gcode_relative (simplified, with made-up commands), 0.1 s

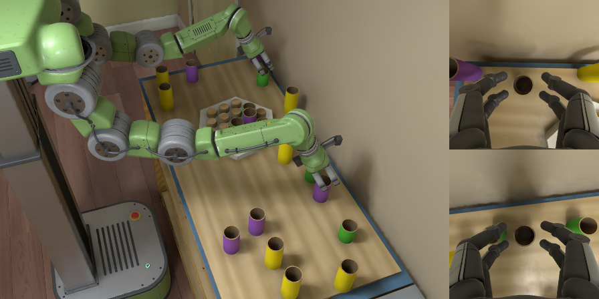R 699 -379 121, 47 -4 -88, -9 -100 0, 55, tips 18 -36 146, 18 35 146, -18 36 147, -18 -37 147. L 735 188 103, 47 0 -88, 1 -100 0, 56, tips 19 36 147, 18 -36 147, -18 -36 146, -18 36 146. Base. Camera 146 -1099 1165, 22 64 -74, 95 -32 0

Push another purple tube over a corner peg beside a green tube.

T1 G91 G1 X0.4 Y-0.2 Z-8.5 A0.0 B-0.2 C-0.2 S45.9
T1 M100 (thumb) 0.0 0.9 -0.4
T2 G91 G1 X0.0 Y0.0 Z0.0 A0.0 B0.0 C0.0 S56.7
